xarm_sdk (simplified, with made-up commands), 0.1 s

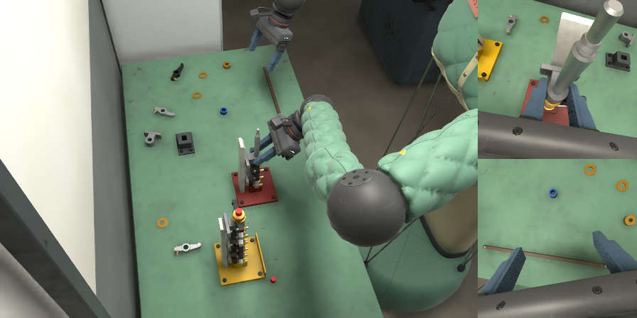R 562 -354 940, 40 14 -91, 34 -94 0, 94. L 656 -2 923, 72 0 -70, 0 -100 0, 27. Base. Camera 856 728 1981, -12 -56 -82, -98 20 0
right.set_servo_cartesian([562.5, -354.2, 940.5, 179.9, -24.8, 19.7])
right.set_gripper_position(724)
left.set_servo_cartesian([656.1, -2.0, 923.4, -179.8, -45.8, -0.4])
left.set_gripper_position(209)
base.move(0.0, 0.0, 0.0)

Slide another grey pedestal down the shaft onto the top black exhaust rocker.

right.set_servo_cartesian([562.4, -354.4, 940.5, 179.9, -24.8, 19.7])
left.set_servo_cartesian([655.1, -2.5, 918.1, -179.7, -45.8, -0.5])
left.set_gripper_position(309)
